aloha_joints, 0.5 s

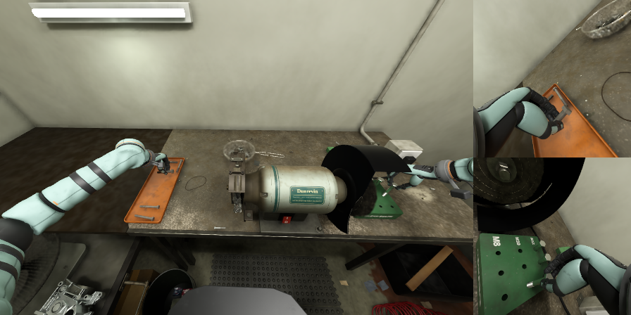R joints 15 75 -3 76 120 -77 -23, 457 -539 105, 3 -2 -100, 86 52 2, 9, tips 13 29 104, 18 49 105, 4 52 105. L joints 38 59 -35 96 71 -75 60, 542 315 55, -3 -6 -100, -100 -1 3, 5, tips 13 -30 104, 17 -48 105, 4 -48 105. Torso joints 324. Base. Head 2 40. Camera 103 3 551, 73 2 -68, 3 -100 0
[0.670, 1.038, -0.607, 1.675, 1.234, -1.310, 1.049, 0.06, 0.013, -0.030, 0.104, 0.017, -0.048, 0.105, 0.004, -0.048, 0.105, 0.255, 1.310, -0.045, 1.326, 2.090, -1.338, -0.403, 0.12, 0.013, 0.029, 0.104, 0.018, 0.049, 0.105, 0.004, 0.052, 0.105, 0.324, 0.000, 0.000, 0.000, 0.031, 0.699]

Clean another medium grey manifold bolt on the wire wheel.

[0.670, 1.038, -0.607, 1.676, 1.234, -1.310, 1.049, 0.00, 0.014, -0.043, 0.099, 0.017, -0.040, 0.102, 0.004, -0.044, 0.103, 0.254, 1.310, -0.045, 1.327, 2.091, -1.338, -0.403, 0.00, 0.012, 0.038, 0.101, 0.018, 0.047, 0.105, 0.004, 0.046, 0.103, 0.324, 0.000, 0.000, 0.000, 0.030, 0.699]
